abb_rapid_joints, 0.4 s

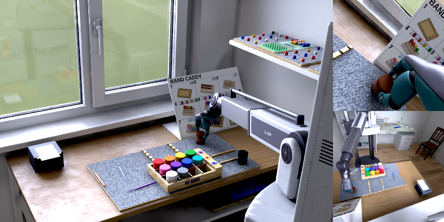R joints 32 77 271 16 -42 -26, 783 -399 60, 0 0 -100, 97 -25 0, 21, tips 15 18 122, 15 72 123, 6 35 85, -8 31 77, -18 32 69. Torso joints 691. Base. Camera -386 1013 1000, 64 -65 -41, -70 -71 3
MoveAbsJ [31.9,76.9,271.4,15.9,-42.3,-25.8], vmax, fine, tool0;
g_MoveTo 20.9;
Set_thumb [15.3,17.7,122.0];
Set_index [15.3,71.8,122.8];
Set_middle [6.3,35.5,84.7];
Set_ring [-8.2,30.7,76.6];
Set_little [-17.8,32.1,68.7];
Set_torso [691.4];
Set_base [0.0,0.0,0.0];

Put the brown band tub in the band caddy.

MoveAbsJ [32.1,78.9,263.9,17.0,-44.9,-28.0], vmax, fine, tool0;
g_MoveTo 3.9;
Set_thumb [16.3,33.7,119.0];
Set_index [16.3,57.8,120.8];
Set_middle [6.3,32.8,79.2];
Set_ring [-8.2,29.4,71.3];
Set_little [-15.8,30.3,61.9];
Set_base [0.0,0.1,0.0];
